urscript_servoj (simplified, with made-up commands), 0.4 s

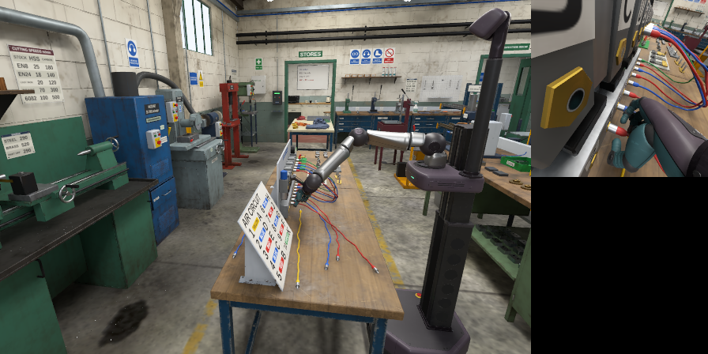R joints 10 87 48 60 72 -73 -21, 732 18 63, 43 0 -90, 1 -100 0, 17, tips 17 24 107, 17 69 107, 7 44 68, -10 42 59, -22 39 54. Torso joints 879. Base. Camera 627 1512 709, 17 -94 -31, -99 -17 -2
servoj([0.1755, 1.5106, 0.8457, 1.0508, 1.2503, -1.2825, -0.3699])
rq_move(210)
set_thumb([0.017, 0.024, 0.107])
set_index([0.017, 0.069, 0.107])
set_middle([0.007, 0.044, 0.068])
set_ring([-0.010, 0.042, 0.059])
set_little([-0.022, 0.039, 0.054])
set_torso([0.879])
set_base([0.000, 0.000, 0.0000])

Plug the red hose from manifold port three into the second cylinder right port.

servoj([0.2473, 1.3847, 0.8559, 1.3334, 1.2431, -1.3280, -0.2536])
rq_move(216)
set_thumb([0.018, 0.026, 0.106])
set_index([0.017, 0.068, 0.108])
set_middle([0.006, 0.044, 0.074])
set_ring([-0.010, 0.040, 0.066])
set_little([-0.021, 0.039, 0.057])
set_base([0.000, 0.000, 0.0001])
